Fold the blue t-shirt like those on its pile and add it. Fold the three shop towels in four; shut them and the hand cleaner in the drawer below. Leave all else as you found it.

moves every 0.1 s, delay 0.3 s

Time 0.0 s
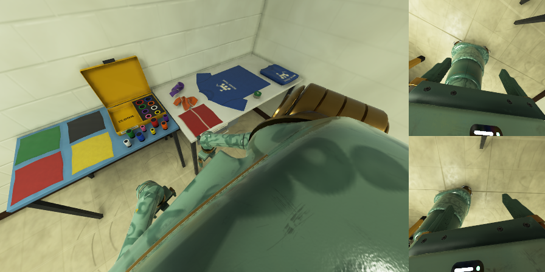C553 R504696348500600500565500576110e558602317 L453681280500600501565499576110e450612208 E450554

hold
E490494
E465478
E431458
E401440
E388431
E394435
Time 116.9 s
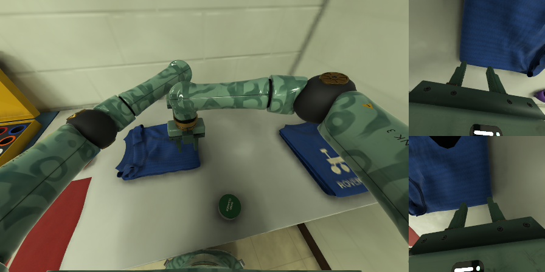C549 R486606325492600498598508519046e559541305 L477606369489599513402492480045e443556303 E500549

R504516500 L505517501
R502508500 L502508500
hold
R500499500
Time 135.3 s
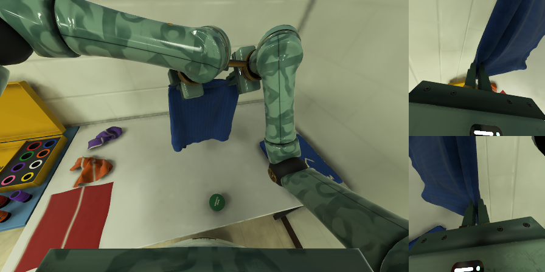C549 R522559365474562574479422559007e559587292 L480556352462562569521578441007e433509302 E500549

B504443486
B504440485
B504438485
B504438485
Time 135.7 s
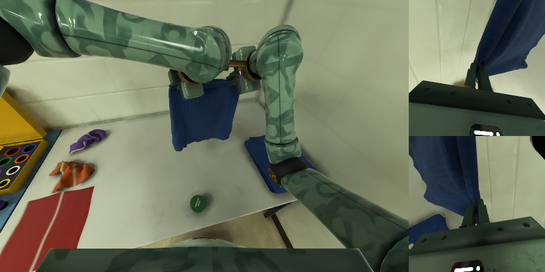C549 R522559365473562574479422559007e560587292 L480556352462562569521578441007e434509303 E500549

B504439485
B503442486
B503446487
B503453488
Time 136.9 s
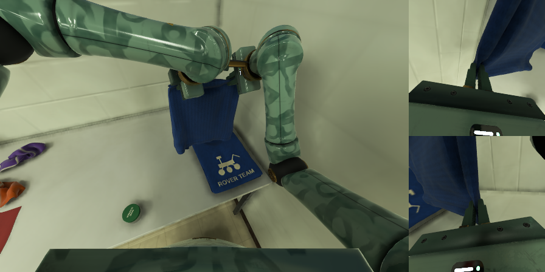C549 R522559365473562574479422559007e556587292 L480556352462562569521578441007e430509302 E500549

hold
hold
hold
hold
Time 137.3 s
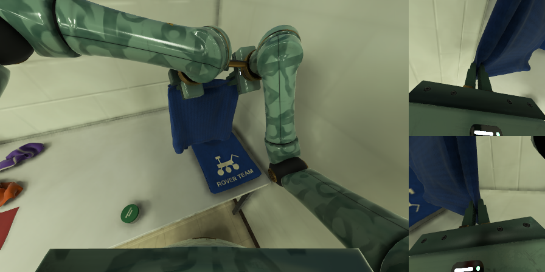C549 R522559365474562574479422559007e557587292 L480556352462562569521578441007e430509302 E500549

hold
R501500504501501499500 L501500504
R502500509 L502500509501501499500
R504500516501502498500 L503501516501502498500
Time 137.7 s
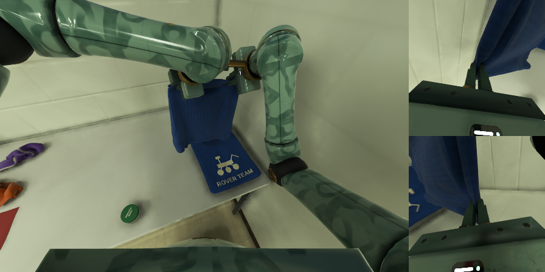C549 R522559365473562574479422559007e557587292 L480556352462562569521578441007e430509302 E500549

R504500520502503498500 L503501520501503498500
R505501522502504497500 L504501522501503498500
R505501522502504497500 L505501523502504498500
R505500522502504497500 L505501522502504498500
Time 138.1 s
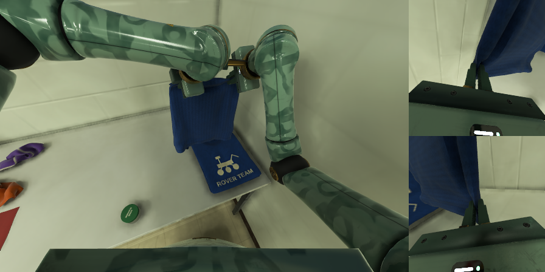C548 R523559370477562575479422559007e558584294 L481557356465562570521578441007e430513304 E500549

R505500522503504497500 L505501522502503498500
R505500522503504497500 L505501522502503498500
R505500522502504497500 L505501522502504498500
R505500522502504497500 L505501522502504498500
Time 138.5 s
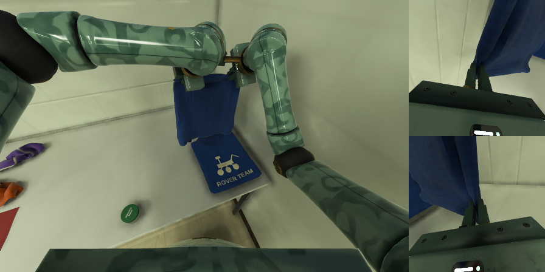C549 R525560379483562577479422558007e560580297 L483557366470562572521578441007e430519305 E500549

R505500522502504497500 L505500523502504498500
R505501522502504498500 L505500522502503497500
R505500522502504498500 L505500522502503498500
R505500522503504497500 L505501522502504498500
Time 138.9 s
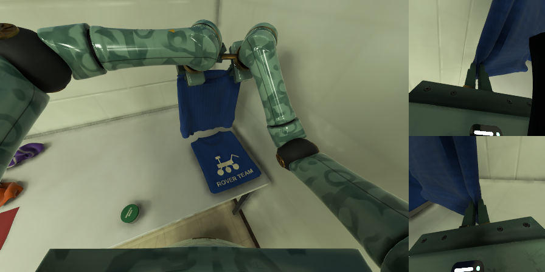C549 R527561389490561579479421558007e561575300 L485558375474562575520579442007e432524307 E500549

R505500521503503497500 L505500521502504498500
R504500517502503497500 L504500517502503498500
R503500512 L503500512502502498500
R502499506501501499500 L502499506
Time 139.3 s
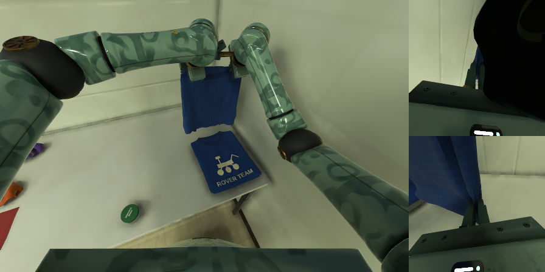C549 R529561398497559581480421557007e560569302 L487559385480561577520579442007e435527307 E500549

hold
hold
hold
hold
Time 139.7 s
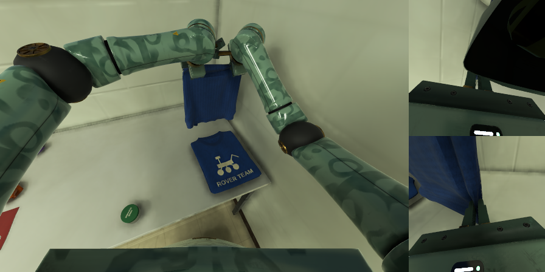C549 R530561403500558581479420557007e560566303 L488559390483560578521580443007e436528308 E500549

hold
R499500499
hold
hold
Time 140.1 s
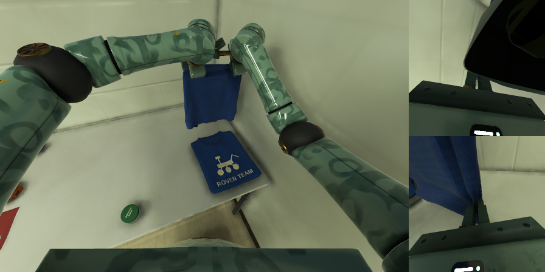C549 R530561403500558581479420557007e560567303 L488559390483560578521580443007e436528308 E500549

hold
hold
hold
hold
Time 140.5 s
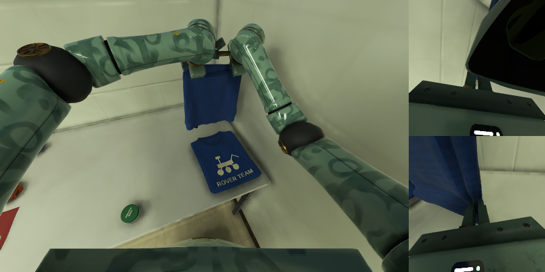C549 R530562403500558581479420557007e560567303 L488559390483560578521580443007e436528308 E500549

hold
hold
hold
hold
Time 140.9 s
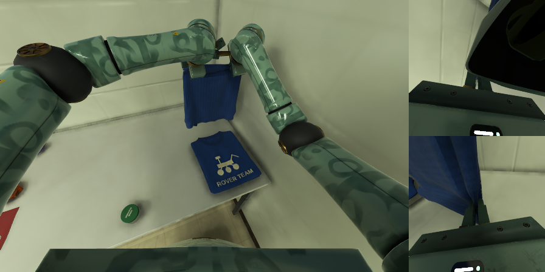C549 R530562403500558581479420557007e560567303 L488559390483560578521580443007e436528308 E500549

hold
hold
hold
hold
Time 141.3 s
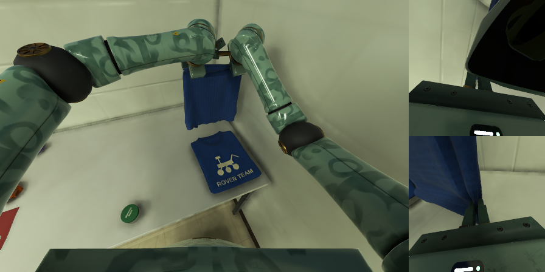C549 R530561403500558581479420557007e560567303 L488559390483560578521580443007e436528308 E500549

hold
hold
hold
hold
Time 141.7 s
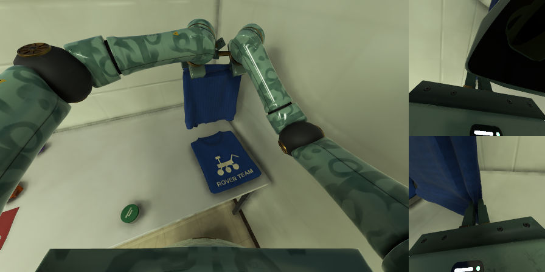C549 R530561403500558581479420557007e560567303 L488559390483560578521580443007e436528308 E500549

Re492503499
R499498499e483507497
Re478508496
Re478507495
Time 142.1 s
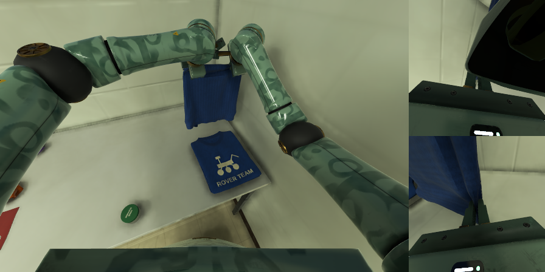C549 R530561403500558581479420557007e559567303 L488559390483560578521580443007e436528308 E500549

hold
hold
R501500500
hold
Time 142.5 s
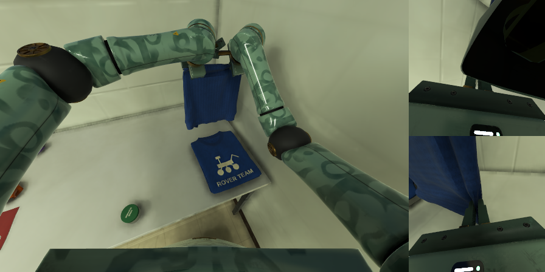C549 R530561403500558581479420557007e551570302 L488559390483560578521580443007e436528308 E500549

R500499499
hold
hold
hold
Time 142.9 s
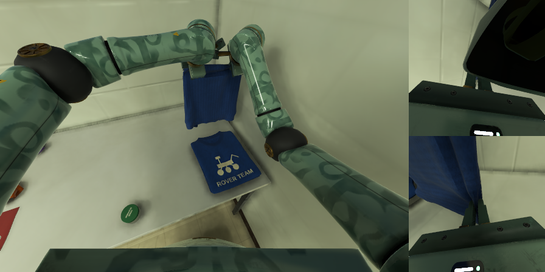C549 R530562403500558581479420557007e551570302 L488559390483560578521580443007e436528308 E500549

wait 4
R499502502 L499502502
R498506505501500500500 L498506505
R497510509 L497511509501500501500
R496514511502500500500 L496514511502500501500
R495515512502500501500 L495515512
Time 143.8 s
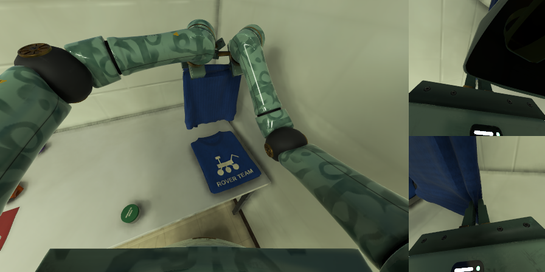C548 R530562404500558581479420557007e551570302 L488560390483560578521580443007e436529308 E500549

R496515511502500501500 L494516511502500500500
R497516508 L496517508
R498518504 L498519504
R499520501 L500519501
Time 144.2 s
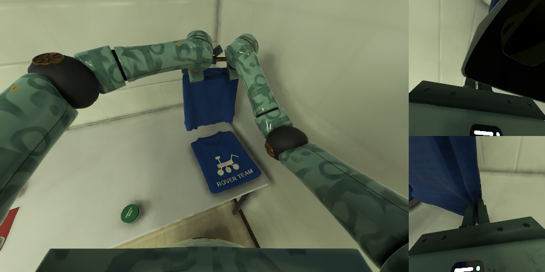C549 R528569408500557582480419556007e551569302 L486566395482559579520581444007e438533308 E500549

R500519498 L500519498
R503517492 L502516492
R505513486 L504513486
R506512483 L506512483
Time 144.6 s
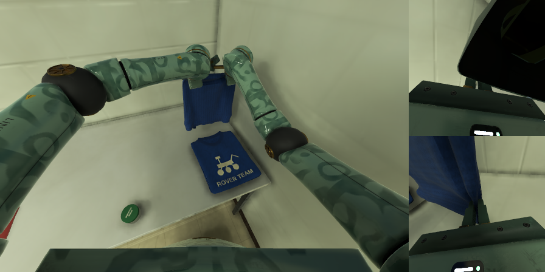C549 R527577410500556583480419555007e552571301 L485574397482558579520581445007e438538309 E500549

R506512483 L506512483500500501500
R506512484e503522487 L506512484
R505512484 L506512484e499501500
R505512483 L506512482e498502500
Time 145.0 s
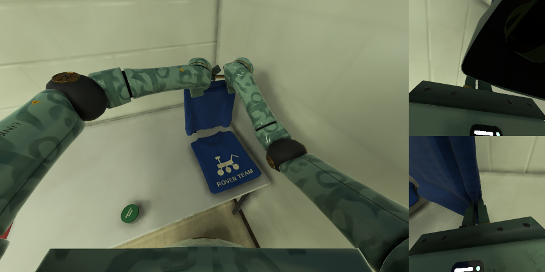C548 R529583405500556583480419555007e555580297 L487581392482558580520581445007e436541309 E500549

R506510482 L506510482
R507510482 L506511482
R507510483 L506511482
R506511483 L506510482
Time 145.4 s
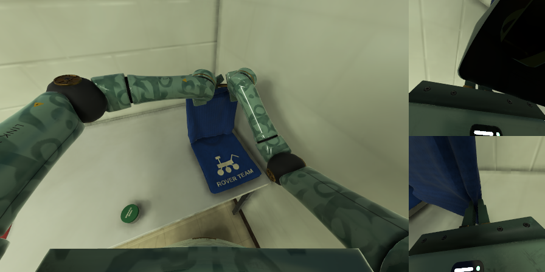C549 R531587398500556583480419555007e556589291 L490585385482558580519581445007e436542308 E500549

R505511482 L506510482
R506511483 L506511483
R506512484501500500500 L506513484
R506513484 L506514484
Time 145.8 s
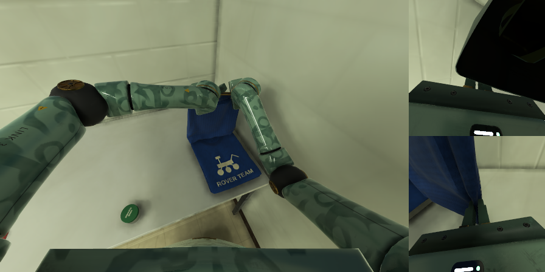C549 R534592391500556583480419555007e559595285 L492590378482558580519581445007e435544308 E500549

R505514484 L506513484
R506514484 L506513484
R506513485 L506513484501500500500
R505513485 L506514484
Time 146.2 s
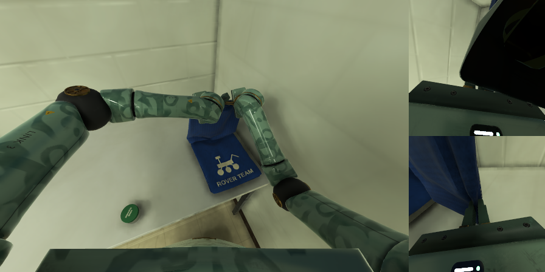C549 R536597384500555583481418554007e562601278 L495595371482558580519581445007e436548308 E500549

R505513485501500501500 L505514484e505506499
R505513484 L505513484
R506513484 L506512484
R506514484 L506514484500500501500
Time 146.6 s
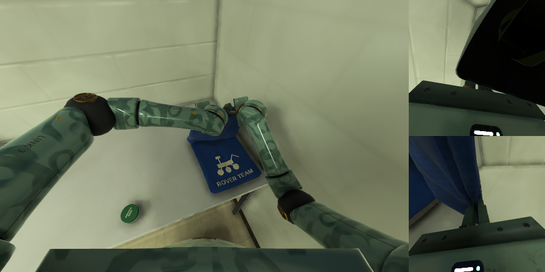C549 R539603378500555583480418554007e565606271 L497601365482557580520582446007e438551308 E500549

R506513485 L506513485501500501500
R505514485 L505513484
R505513485501500500500 L505513485
R504511487 L504511487
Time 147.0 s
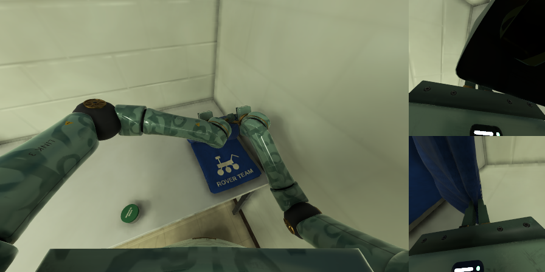C548 R541609371499555584481418554007e568609264 L499607358482557580519582446007e440555307 E500549

R503507491 L503508490
R502503495 L502503495
hold
hold
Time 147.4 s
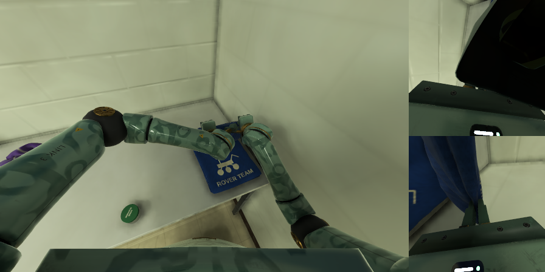C548 R543614366499554584481417553007e571612258 L501612353482556581519582447007e442559306 E500549

hold
hold
hold
L499500499
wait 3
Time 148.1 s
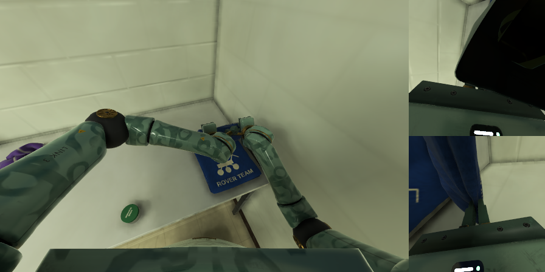C548 R543615365499554584481417553007e571612258 L502613352482557580519582446007e442559306 E500549

hold
R501503497 L501502497501500500500
R502506493 L502506494
R504510489501500500500 L504510489
R505513486 L505512486501500501500
R505514485502500500500 L505514485
